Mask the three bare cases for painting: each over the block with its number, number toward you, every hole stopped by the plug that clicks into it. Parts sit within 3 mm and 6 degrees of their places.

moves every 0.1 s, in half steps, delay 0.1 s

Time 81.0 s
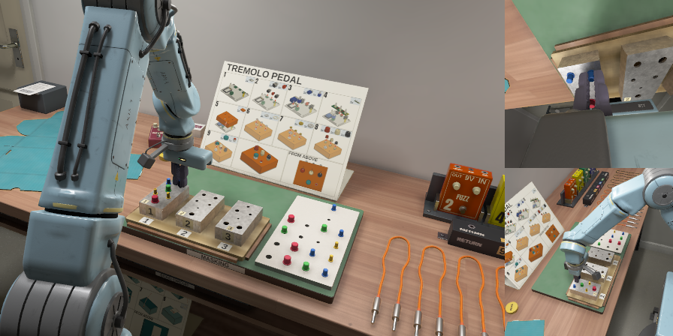C528 R468627461500600500592500461008e461519402

R502524501
R502522501499500502500
R500512500
R500502500
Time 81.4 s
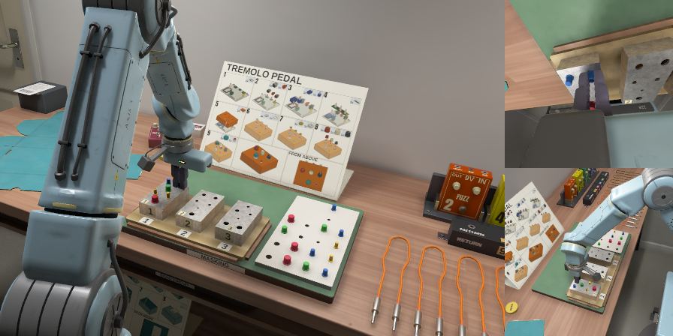C528 R468628461501600501592500461008e461519403

R500500500
hold
hold
R500500500500500500510
R500500500500500500507
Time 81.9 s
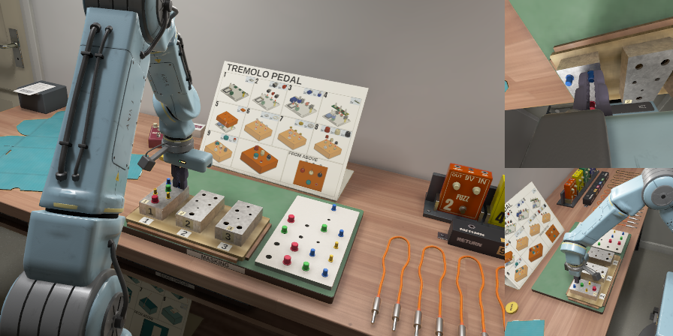C528 R468628461500600500592500461007e462519402

hold
hold
R500492500
R499474502
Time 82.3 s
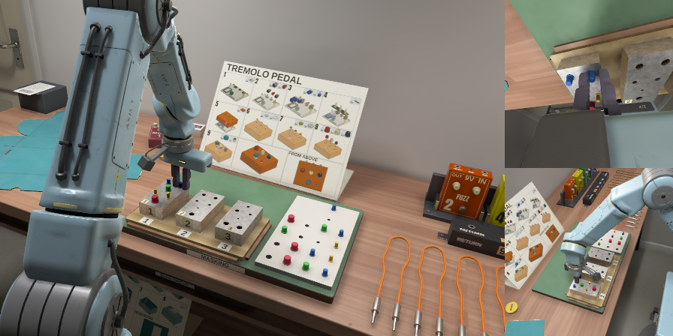C528 R468628461500600500592500461015e462519402

R509464494
R532466478
R558472465
R577482456
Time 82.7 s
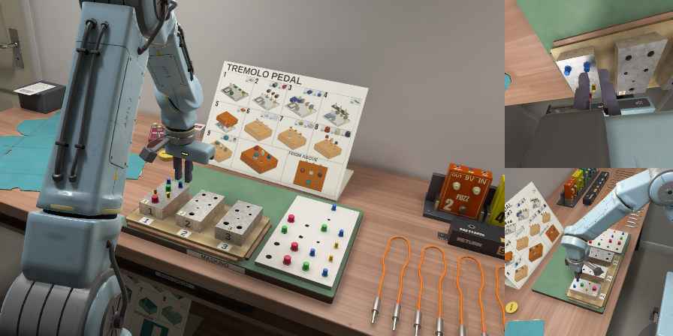C528 R471622459500600500592500461015e462516398

R582492452
R587498448
R587500448
R586500450
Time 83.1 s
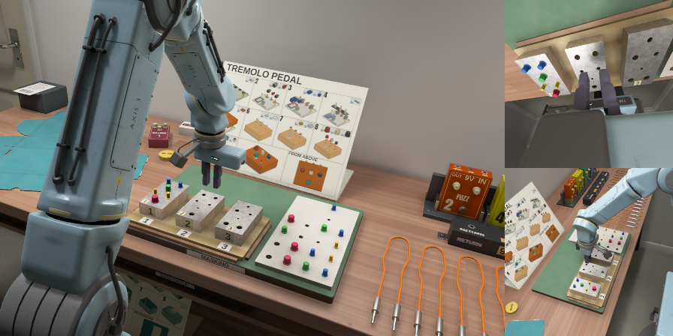C528 R491619447500600500592500461015e472512389

R584500449
R587500448
R586500450
R586502450
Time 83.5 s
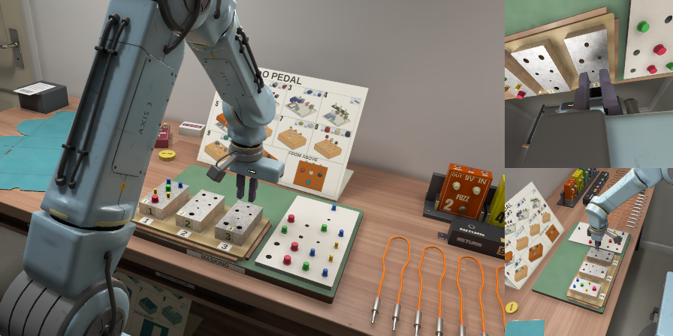C528 R507619437500600500592500461015e478512385

R585506447
R584516449
R578530454
R573544458
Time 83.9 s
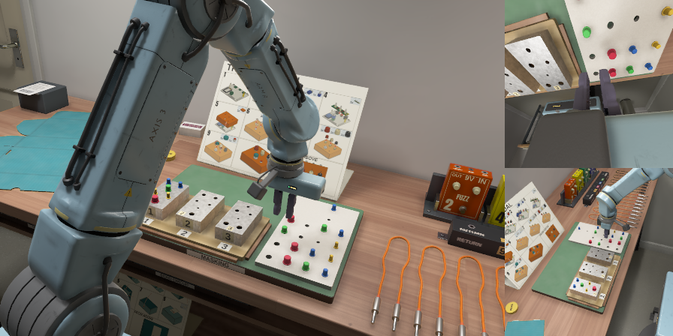C528 R526621426499600500592501461015e487513381

R557546466
R540538477
R522524486
R508510496
